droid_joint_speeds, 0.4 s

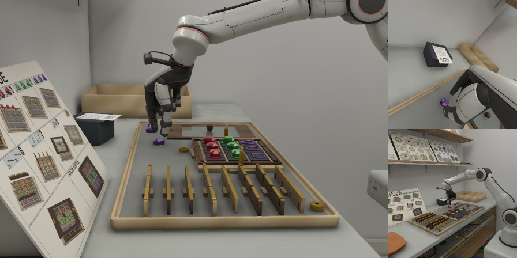R joints 6 35 73 -56 66 57, 776 -173 66, 1 -1 -100, 45 -89 1, 21, tips 21 37 177, 21 96 179, 9 62 105, -14 57 94, -31 56 85. Torso joints 373. Base. Camera 765 954 332, -7 -97 -23, -100 7 2

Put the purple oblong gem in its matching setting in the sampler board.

[-0.01, 0.04, 0.08, -0.04, -0.11, 0.15, 0.85, 0.000, 0.000, 0.000, 0.000, 0.000, 0.000, 0.000, 0.000, 0.000, 0.000, 0.000, 0.000, 0.000, 0.000, 0.000, 0.000, 0.000, 0.000, 0.000]
